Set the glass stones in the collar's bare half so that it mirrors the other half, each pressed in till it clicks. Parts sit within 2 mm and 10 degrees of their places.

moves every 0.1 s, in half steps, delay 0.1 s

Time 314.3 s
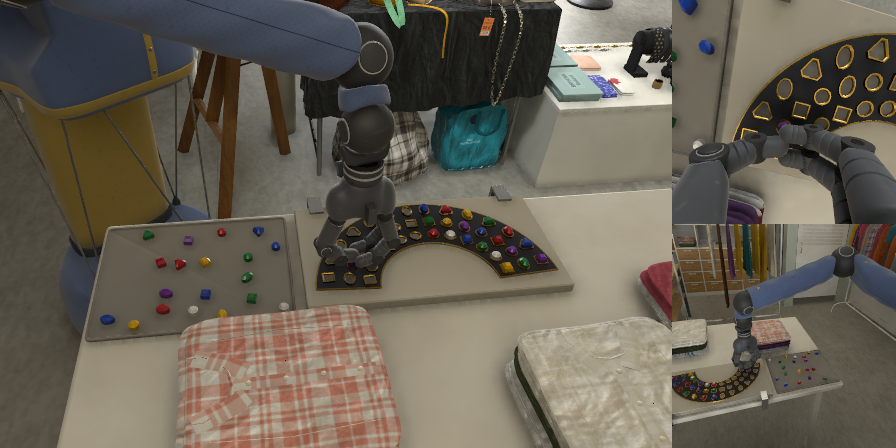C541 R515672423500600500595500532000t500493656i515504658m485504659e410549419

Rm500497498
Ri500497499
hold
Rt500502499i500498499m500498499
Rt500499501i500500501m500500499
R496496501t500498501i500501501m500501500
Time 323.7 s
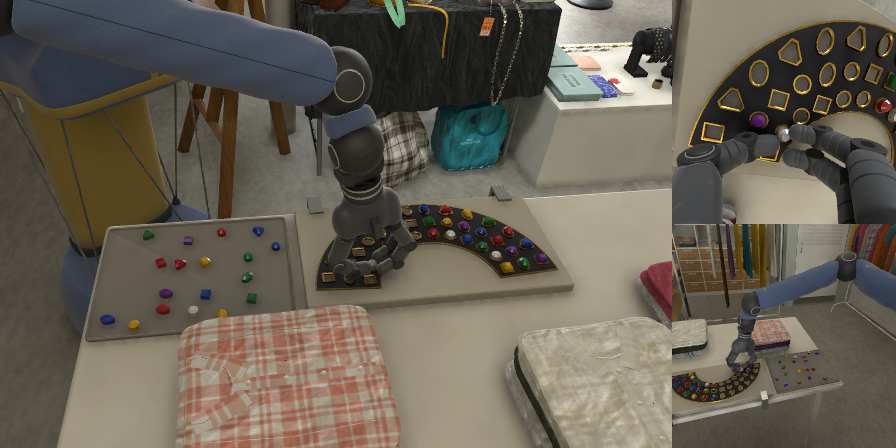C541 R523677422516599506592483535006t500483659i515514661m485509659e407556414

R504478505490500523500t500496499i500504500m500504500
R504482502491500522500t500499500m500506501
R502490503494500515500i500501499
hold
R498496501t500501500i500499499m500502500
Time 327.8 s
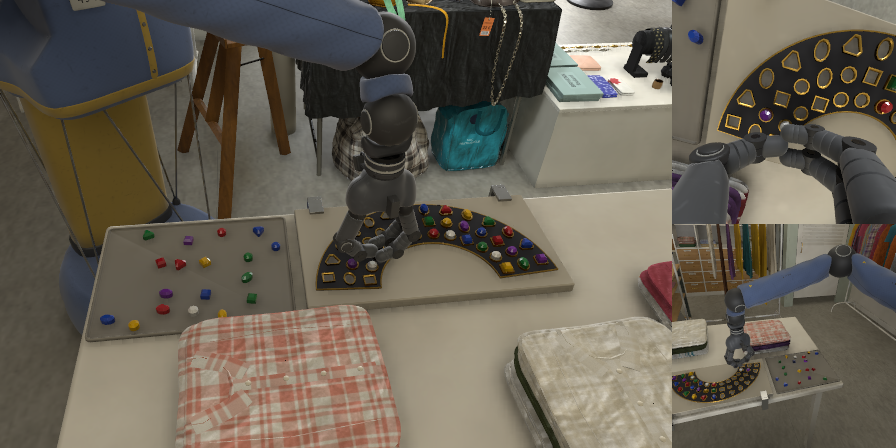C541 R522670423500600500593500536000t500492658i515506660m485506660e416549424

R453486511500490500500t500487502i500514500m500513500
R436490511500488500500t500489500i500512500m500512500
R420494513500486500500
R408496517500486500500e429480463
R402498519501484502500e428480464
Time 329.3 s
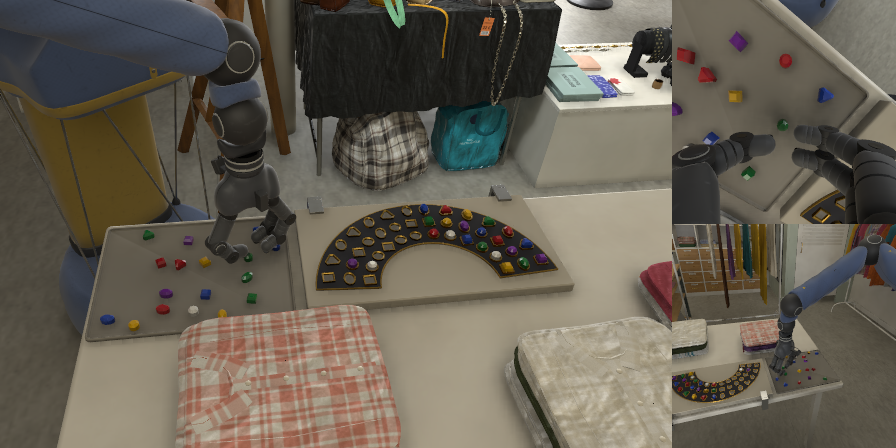C541 R470678431500600500575499566020t500478658i515520660m485520660e376543403

hold
hold
hold
R501510504
R501520504498498501500
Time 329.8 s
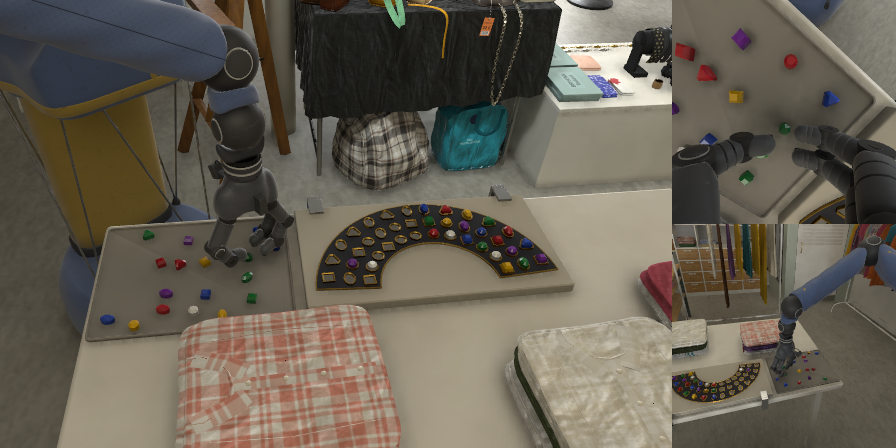C541 R470680431501600500574499568020t500478658i515520660m485520660e376544403

R501522504498496501500
R500512503
hold
R500498503
hold
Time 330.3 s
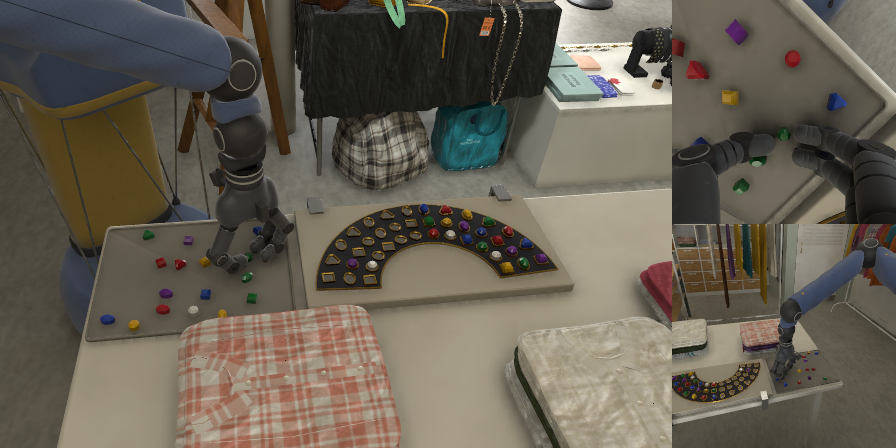C541 R470683431500600500572500569020t500478658i515520660m485520660e378546403

hold
R500498503t500506500i500495500m500495500
hold
Ri500495500m500495500
Rt500504500i500495500m500495500
Ri500495500m500495500
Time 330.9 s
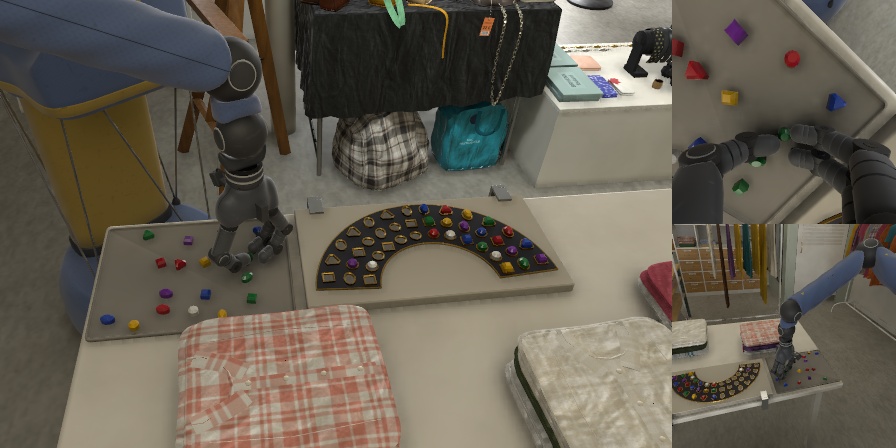C541 R470683431500600500572500569009t500484658i515516660m485515660e378546403

Rt500498500i500499500m500495500
Ri500500499m500495500
Rm500495500
Rt500502499i500497499m500500499
Rt500505499i500496499m500500499
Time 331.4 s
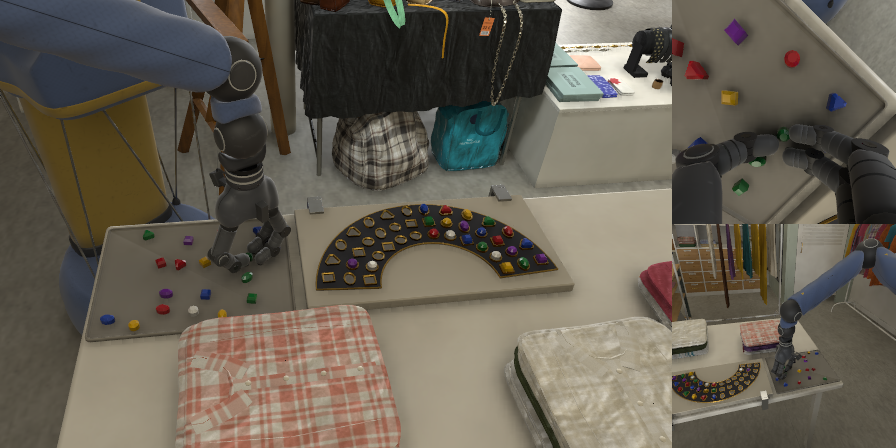C541 R470683431500600500572500569007t500483658i515515660m485508660e378546403

Rt500504500i500497500m500498500
Rt500501499i500499499m500498500
Rt500503498i500497498m500497499
hold
R500494503i500496498m500498499
R500488503e498496501
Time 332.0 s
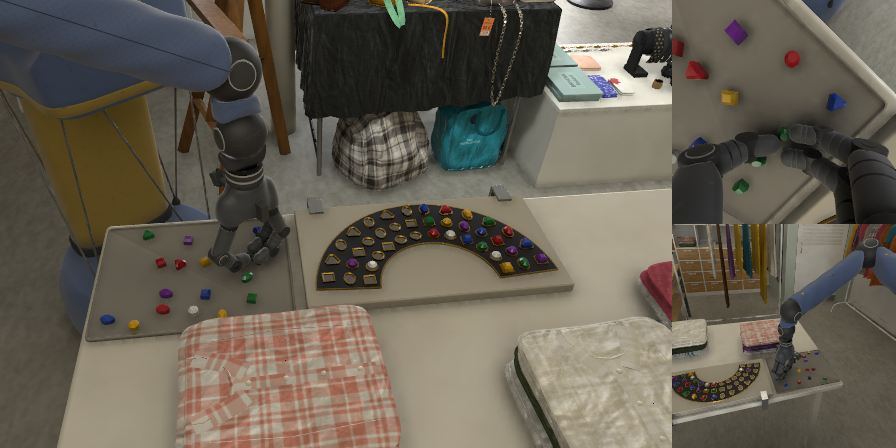C541 R470683431500600500572500569004t500484659i515515660m485506659e378546403

R504474502500496500500e499484506
R514460502500486500500e503476510
R531450501500478500500e516472518
R554448502500474500500e535472526
R576454500500474500500e554478532
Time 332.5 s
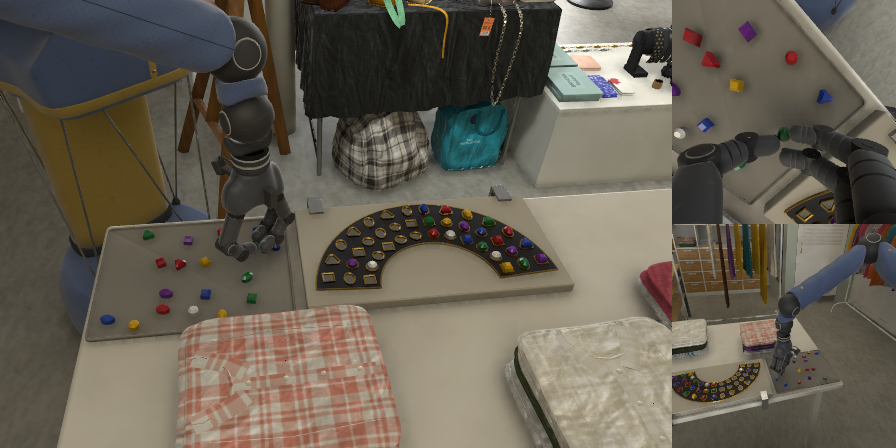C541 R476674431500600500562500578004t500484659i515515660m485505659e381539407

R593462500500474500500e572488538
R601474501500476500500e583496543
R606484500500476500500
R607492499499476498500
R608496501499474498500
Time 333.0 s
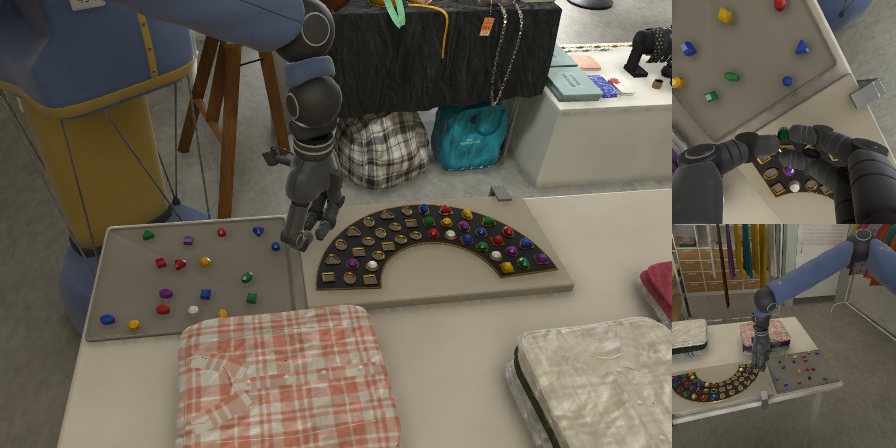C541 R502668431499600501543500590004t500484659i515515660m485505659e402537419

R604500501499474498500
R597504502499476498500e585520556
R583510500499476498500
R563518500498474497500
R540522503498478497500e536538515
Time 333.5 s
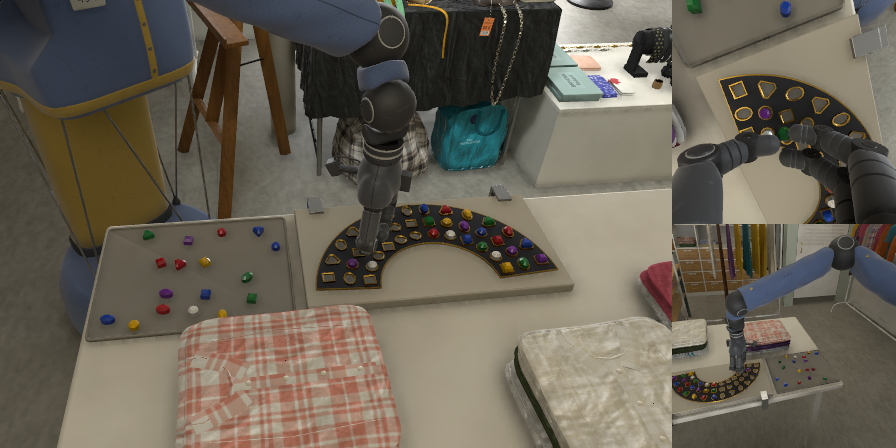C541 R525670431499600501521499598004t500484659i515515660m485505659e422542432

R518520501499484498500e523542500
R508514501499490498500e511532494
R501504502499494498500e504518495
Re504510499
R500496503
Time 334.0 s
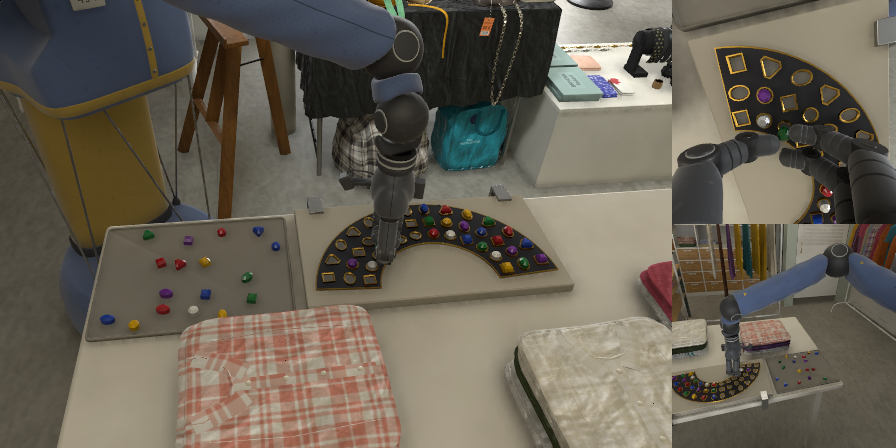C541 R528674431500600500512500599004t500484659i515515660m485505659e424547432

hold
R500504503500504500500
R498512504500508500500
R498514504500510500500
R500512503
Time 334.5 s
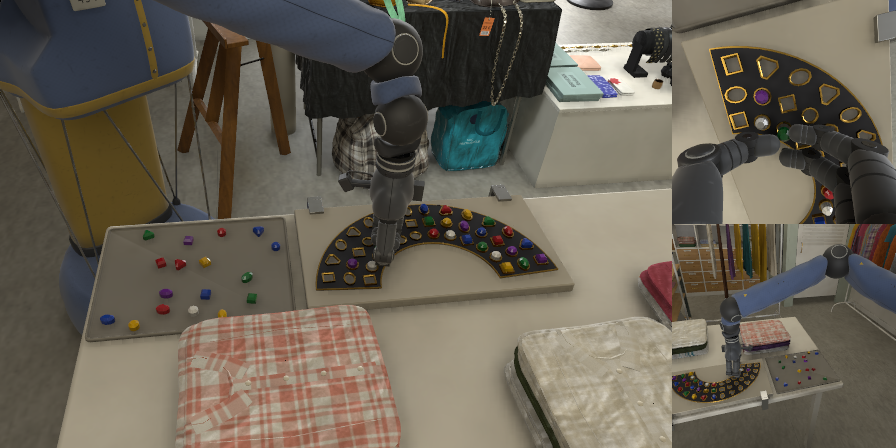C541 R528676431500600500517500599004t500484659i515515660m485505659e424549431

R500508503
R500506503
R500504503
hold
hold
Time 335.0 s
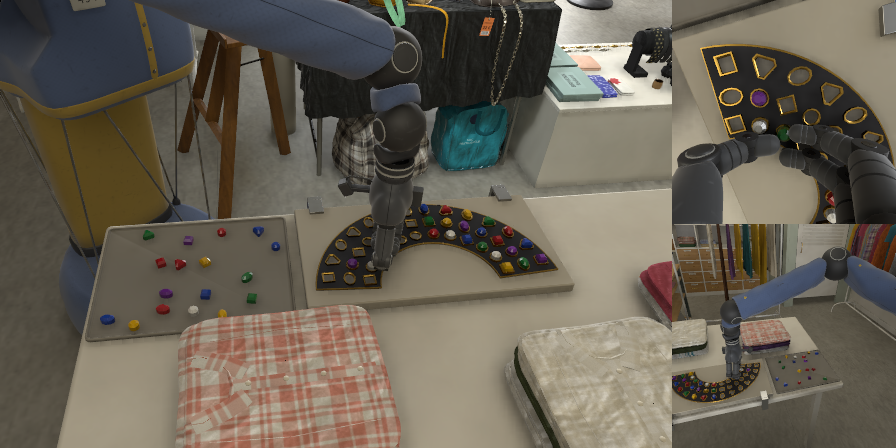C541 R528678431500600500517500598004t500484659i515515660m485505659e424550431

hold
R500496503i500497499
R500492503t500501500i500499500
R501480504t500499500i500501500m500501500
R499472506t500497500i500502500m500503500
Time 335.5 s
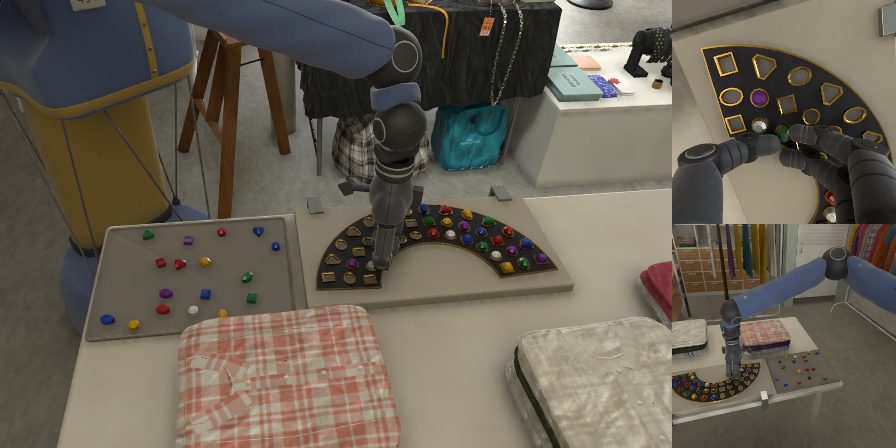C541 R528677431500600500517500598004t500484659i515515661m485506659e424549431

R498476504t500496500i500504500m500504500
Rt500498500i500503500m500510501
R501496502i500501500
Rm500507501
Rt500506500i500495500m500496501
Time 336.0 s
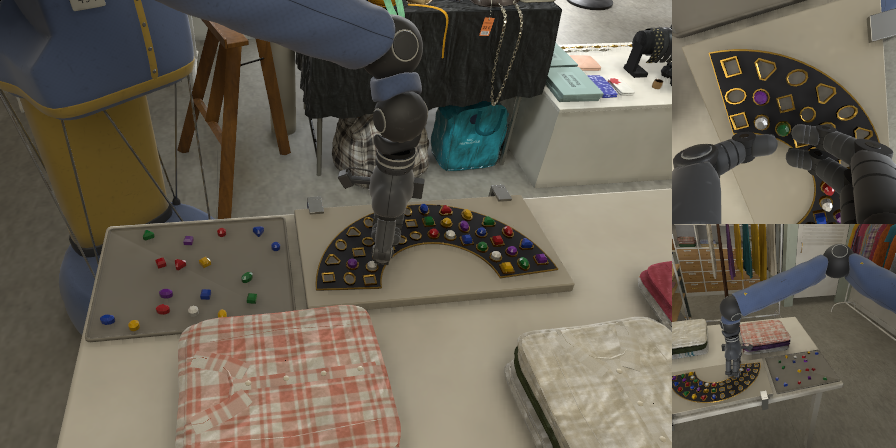C541 R528674431500600500517500598013t500481659i515518661m485515660e424548431

R500498503t500507500i500494500m500496501
R500500503m500495500
R500502503t500504500i500494500m500495500
R501502502t500503500i500494500m500495500
Rt500504500m500496500
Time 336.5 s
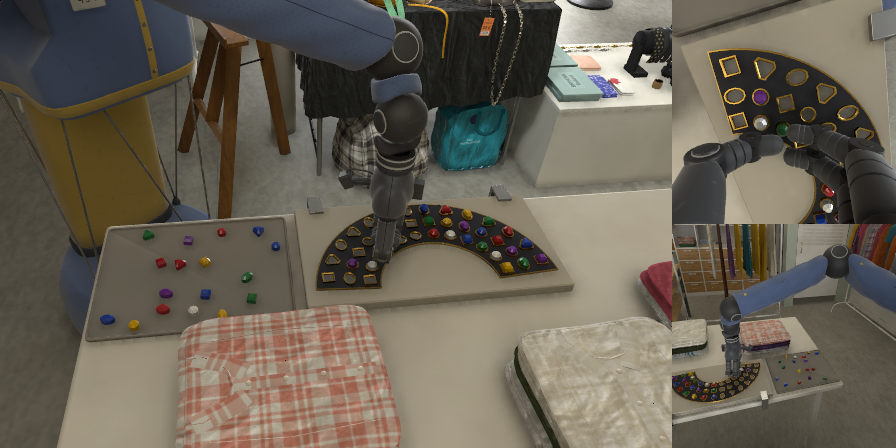C541 R528675431500600500517500598000t500488659i515510661m485509660e424548431

R500500503t500500499i500499499m500499499
R500502503t500503498i500497498m500497498
R500502503t500506496i500494497m500494497
R500502503t500509495i500492496m500493496
R500504503t500507496i500494497m500494497
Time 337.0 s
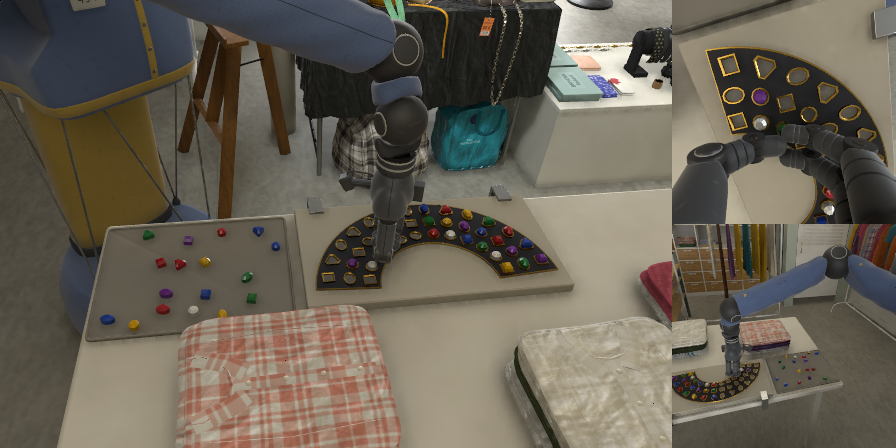C541 R528676431500600500517500598000t500493657i515505659m485504659e424549431

R500506503t500503499i500498499m500498499
R500510503t500499501i500501501m500501501
R498516501
R498524501t500502499i500499500m500498499
R498532501t500505498i500496499m500495497
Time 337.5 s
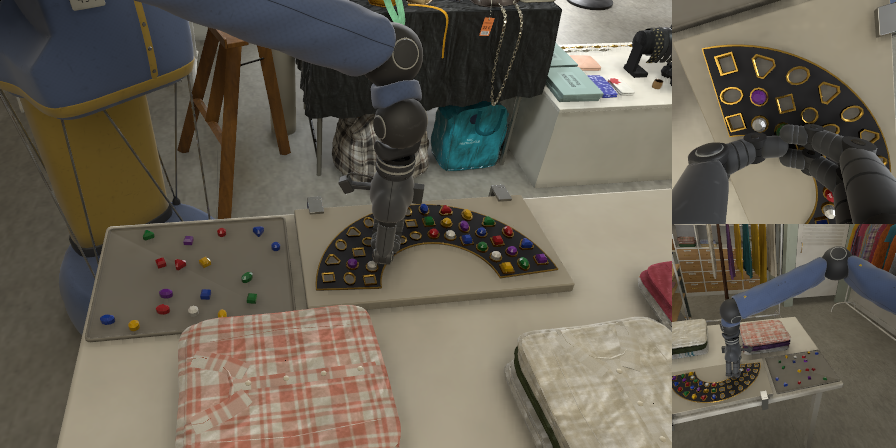C541 R528677431500600500517500598000t500493655i515505657m485505659e425550431

R498538501t500506498i500495499m500494497
R500538503e510524500
R498534501
R498518501
R498498501
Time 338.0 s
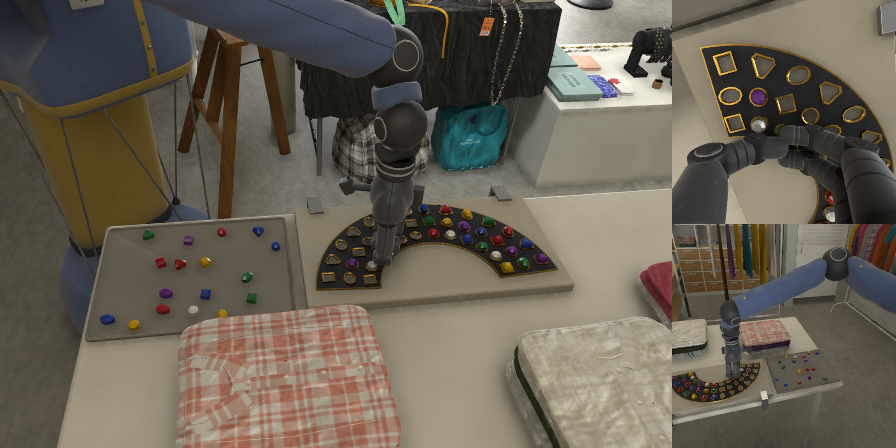C541 R528677431500600500517500598000t500494654i515505655m485504658e426551432

R498482501
R498468501
R492458503t500504498i500496499m500496498
R489462506t500503499i500497499m500497498
R492478506
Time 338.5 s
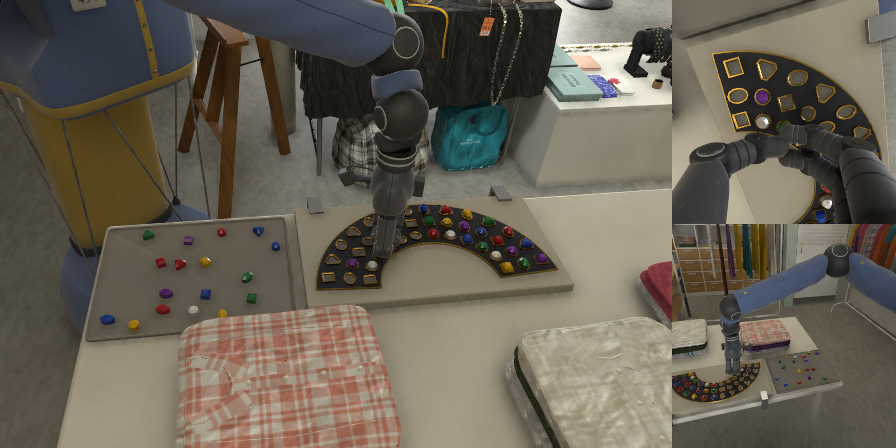C541 R527671431500600500517500598000t500494656i515505659m485504659e422546431

R498492504
hold
hold
Rt500501500i500499500m500499500
Rt500498501i500501500m500501500
R495496504500498500500i500501500m500501500
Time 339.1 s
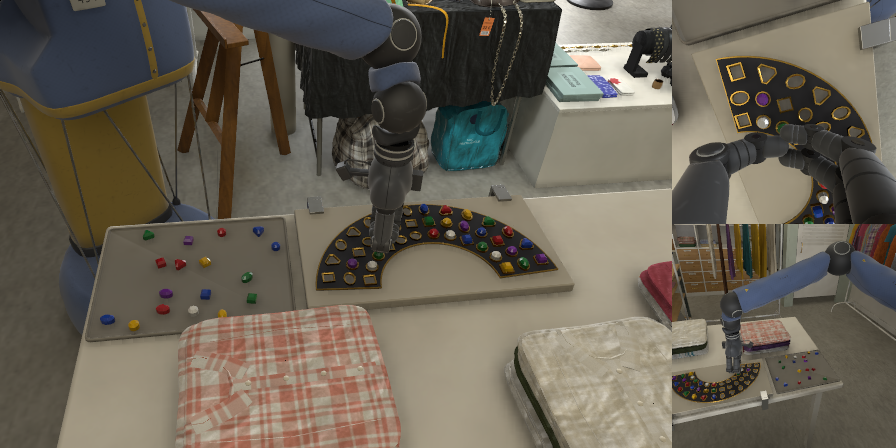C541 R527670431500600500517500598000t500493657i515505659m485505660e422545431

R484490505500494500500t500494501i500505501m500505500
R466484508500490500500t500489502i500511501m500511501e477480490
R444486512500484500500t500487503i500514501m500514501
R426490518500480500500t500490500
R411496522500478500500m500506500
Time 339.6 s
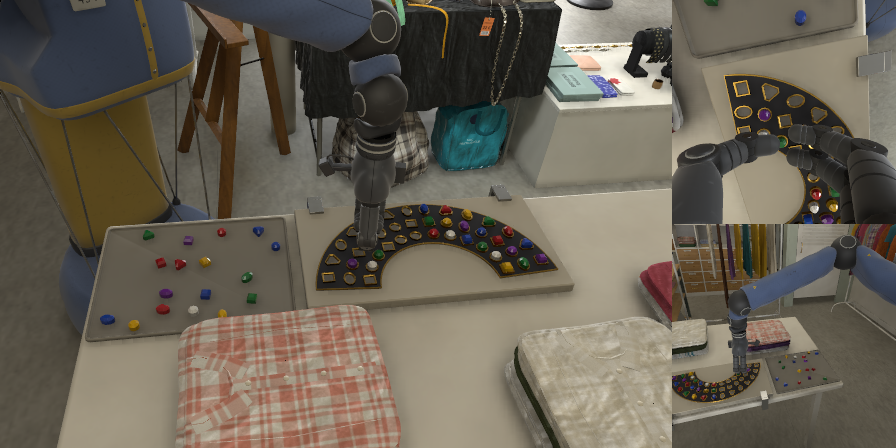C541 R516668434501600500506500600015t500480660i515518660m485518660e413539426

R403498524500478500500t500498499
R399504522501478502500e433478465
R401510522501478502500e440482470
R411520522501478502500
R423530518501478502500
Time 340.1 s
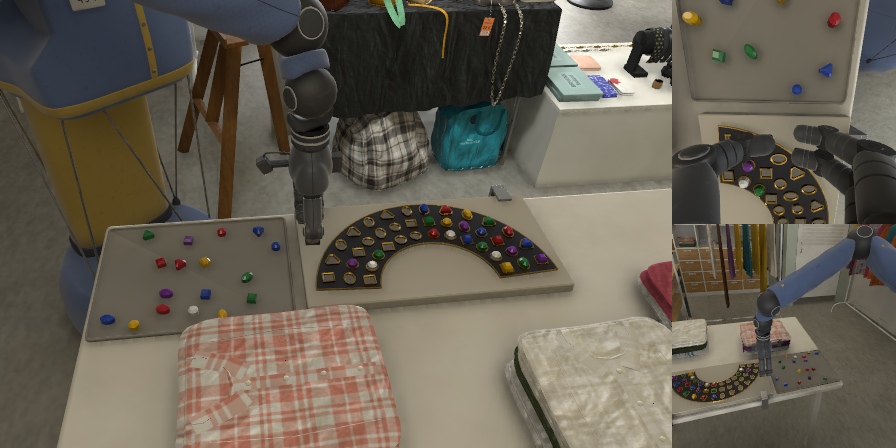C541 R491670439501600500486500599020t500478659i515520660m485520660e395533417

R444536512501478502500
R463536511501480502500
R482526506500484503500
R494516505500488503500e502524489
R498506504500494500500e500522490
